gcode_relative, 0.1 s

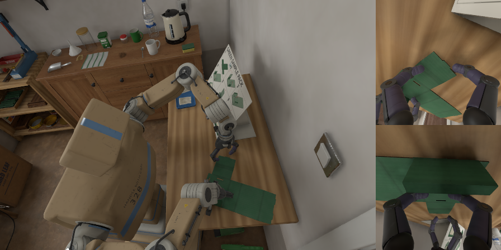R 413 30 12, 10 39 -92, -97 25 0, 36, tips 0 -27 130, 0 26 131. L 430 186 17, -6 -15 -99, 81 57 -14, 54, tips 0 36 134, 0 -35 134. Base. Camera 473 -294 922, -21 58 -79, 98 14 -16

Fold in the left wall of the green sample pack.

T1 G91 G1 X-5.0 Y1.3 Z-4.2 A0.3 B-0.3 C0.0 S36.3
T2 G91 G1 X-2.8 Y0.5 Z-3.4
